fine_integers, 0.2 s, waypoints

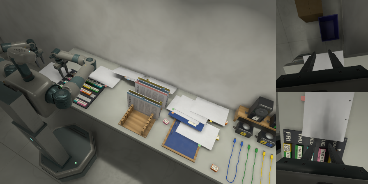R 447 211 62, 0 0 -100, 100 0 0, 54. L 448 541 42, 0 0 -100, 100 0 0, 54. Base. Camera -354 -1024 1387, 56 29 -77, 48 -88 2
44746,21063,6193,22216,22210,-12,5390,44784,54051,4217,-22195,-22195,-20,5395,0,0,0

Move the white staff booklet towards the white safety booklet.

44869,21185,4860,22221,22208,-9,5390,44869,54138,2959,-22198,-22199,-19,5395,2,-2,1
